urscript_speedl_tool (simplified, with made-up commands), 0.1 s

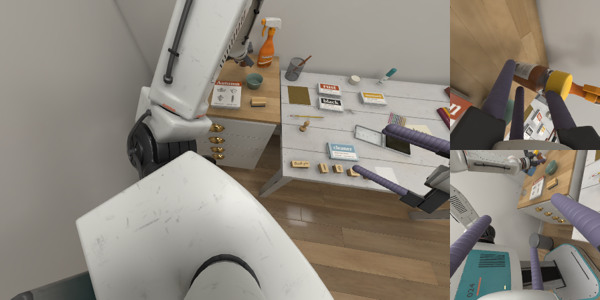R 334 288 154, -63 30 71, 77 18 61, 116. L 92 483 753, 23 71 67, 24 -71 67, 50. Camera 568, 0 90 44, 100 0 0

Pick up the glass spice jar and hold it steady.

right: speedl(in_tool([0.027, 0.084, 0.086, 0.18, -0.64, -0.02]), a=5)
right: rq_move(0)
left: speedl(in_tool([-0.098, -0.018, -0.111, -0.04, -0.38, 0.46]), a=5)
left: rq_move(179)
